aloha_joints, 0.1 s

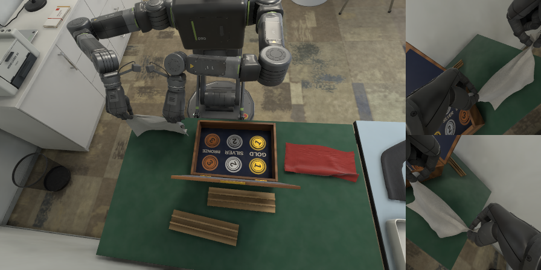R joints 102 74 -80 120 73 -71 40, 489 -298 145, -1 0 -100, 99 16 -1, 0, tips 15 36 124, 17 51 124, 7 45 62, -10 43 56, -22 41 51. L joints 106 5 -87 97 60 -88 82, 493 -110 143, 0 0 -100, -98 19 0, 0, tips 16 -40 123, 16 -54 124, 6 -45 63, -10 -43 56, -22 -41 51. Torso joints 174. Base. Camera 881 124 835, -42 -15 -89, -11 99 -11
[1.855, 0.081, -1.510, 1.697, 1.046, -1.528, 1.431, 0.00, 0.016, -0.040, 0.123, 0.016, -0.054, 0.124, 0.006, -0.045, 0.063, -0.010, -0.043, 0.056, -0.022, -0.041, 0.051, 1.772, 1.287, -1.396, 2.103, 1.276, -1.236, 0.694, 0.00, 0.015, 0.036, 0.124, 0.017, 0.051, 0.124, 0.007, 0.045, 0.062, -0.010, 0.043, 0.056, -0.022, 0.041, 0.051, 0.174, 0.000, 0.000, 0.000]

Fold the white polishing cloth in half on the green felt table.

[1.898, 0.081, -1.480, 1.740, 1.100, -1.584, 1.464, 0.00, 0.016, -0.047, 0.120, 0.017, -0.049, 0.122, 0.006, -0.045, 0.063, -0.010, -0.043, 0.055, -0.021, -0.041, 0.051, 1.806, 1.311, -1.363, 2.146, 1.325, -1.285, 0.694, 0.00, 0.016, 0.045, 0.121, 0.018, 0.044, 0.121, 0.007, 0.044, 0.063, -0.010, 0.043, 0.056, -0.021, 0.041, 0.051, 0.174, 0.000, 0.000, 0.000]
